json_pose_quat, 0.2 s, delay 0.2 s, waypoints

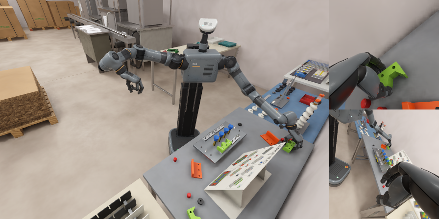R 448 -501 410, 0 1 -100, 17 98 1, 33, tips 17 22 124, 26 71 125, 6 71 124, -13 40 67. L 601 595 27, 0 -1 -100, -83 -57 1, 38, tips 17 -20 123, 26 -74 124, 6 -74 124, -13 -40 61. Base. Camera 1275 -379 898, -79 6 -61, 6 100 2
{"right": {"position": [0.448, -0.501, 0.410], "rotation": [0.002, 0.087, 0.996, 0.004], "gripper": 0.033, "thumb": [0.017, 0.022, 0.124], "index": [0.026, 0.071, 0.125], "middle": [0.006, 0.071, 0.124], "ring": [-0.013, 0.040, 0.067]}, "left": {"position": [0.601, 0.595, 0.027], "rotation": [0.006, 0.885, -0.466, 0.003], "gripper": 0.038, "thumb": [0.017, -0.020, 0.123], "index": [0.026, -0.074, 0.124], "middle": [0.006, -0.074, 0.124], "ring": [-0.013, -0.040, 0.061]}, "base": [0.000, 0.000, 0.000]}

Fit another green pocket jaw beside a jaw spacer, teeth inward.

{"right": {"position": [0.447, -0.501, 0.411], "rotation": [0.001, 0.087, 0.996, 0.004], "index": [0.025, 0.072, 0.125], "middle": [0.006, 0.072, 0.124]}, "left": {"position": [0.600, 0.595, 0.048], "rotation": [0.002, 0.883, -0.470, 0.001], "gripper": 0.023, "thumb": [0.020, -0.050, 0.114], "index": [0.025, -0.057, 0.120], "middle": [0.006, -0.058, 0.119], "ring": [-0.013, -0.040, 0.059]}}
